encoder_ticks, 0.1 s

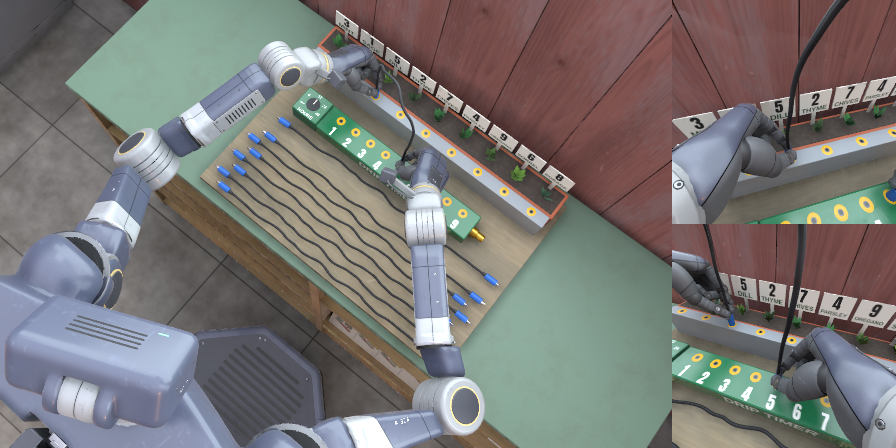R joints 26 63 -78 72 51 -40 56, 646 -5 81, 8 55 -83, 99 1 11, 0, tips 19 37 125, 17 55 126, 7 44 67, -10 42 59, -21 40 54. L joints 27 62 -53 55 61 -48 24, 722 138 111, 14 -54 -83, -99 -8 -11, 0, tips 19 -39 124, 17 -57 125, 6 -45 63, -10 -42 57, -22 -42 51. Torso joints 588. Base. Camera 170 -211 1363, 21 17 -96, 64 -77 1
2348,2769,1163,2867,2628,1592,2682,0,19,37,125,17,55,126,7,44,67,-10,42,59,-21,40,54,2354,2755,1444,2673,2738,1500,2324,0,19,-39,124,17,-57,125,6,-45,63,-10,-42,57,-22,-42,51,588,0,0,2048

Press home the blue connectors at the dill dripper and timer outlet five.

2342,2769,1162,2863,2624,1578,2686,1,16,33,125,16,61,125,6,44,73,-10,39,63,-20,39,56,2346,2758,1443,2660,2733,1490,2327,0,15,-33,125,16,-61,125,6,-42,71,-10,-41,62,-21,-40,56,586,0,0,2048
